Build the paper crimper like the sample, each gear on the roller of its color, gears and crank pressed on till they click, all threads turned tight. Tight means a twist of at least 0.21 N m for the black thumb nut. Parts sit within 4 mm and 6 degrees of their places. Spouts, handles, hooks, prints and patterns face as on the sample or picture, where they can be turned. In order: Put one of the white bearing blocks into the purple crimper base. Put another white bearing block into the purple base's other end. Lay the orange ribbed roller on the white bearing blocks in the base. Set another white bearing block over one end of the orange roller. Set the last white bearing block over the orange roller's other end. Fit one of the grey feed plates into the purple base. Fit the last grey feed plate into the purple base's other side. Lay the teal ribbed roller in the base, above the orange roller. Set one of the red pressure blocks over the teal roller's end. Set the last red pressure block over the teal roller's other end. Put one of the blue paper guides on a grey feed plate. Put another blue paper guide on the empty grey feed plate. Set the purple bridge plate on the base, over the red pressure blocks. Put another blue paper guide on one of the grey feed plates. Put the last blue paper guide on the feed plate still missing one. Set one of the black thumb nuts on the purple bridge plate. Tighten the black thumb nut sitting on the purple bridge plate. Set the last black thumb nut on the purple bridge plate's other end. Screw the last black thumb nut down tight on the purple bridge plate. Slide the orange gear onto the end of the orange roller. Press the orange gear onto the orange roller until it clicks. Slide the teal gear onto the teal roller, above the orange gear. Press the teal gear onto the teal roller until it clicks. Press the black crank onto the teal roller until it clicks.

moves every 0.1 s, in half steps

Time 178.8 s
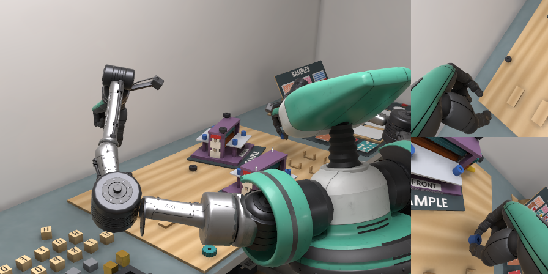C521 R569660669523597512457499590004t515534624i516561625m506545564r490542557l478541551e644628604 L443627569500600500540501408015t515474624i515432626m507456574r490460566l478461560e458623475

R456476423498540500500
R456478423498540500500
R454476424498538500500
R455476421498538500500
R455476421498540498500e432474496
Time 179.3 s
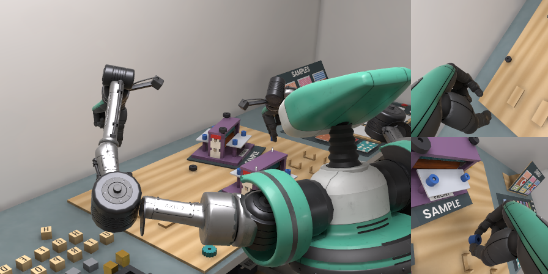C521 R558654650525597504490499599004t515534624i516561625m506545563r490542556l478541551e630624606 L443627569500600500540501408015t515474624i515432626m507456574r490460566l478461560e458623475

R455476421498540498500e430452488
R456476423500540498500e433444481
R458478425500538500500e436444477
R461486428498534500500e437444472
R467498441498530500500e448444468 Le502498498
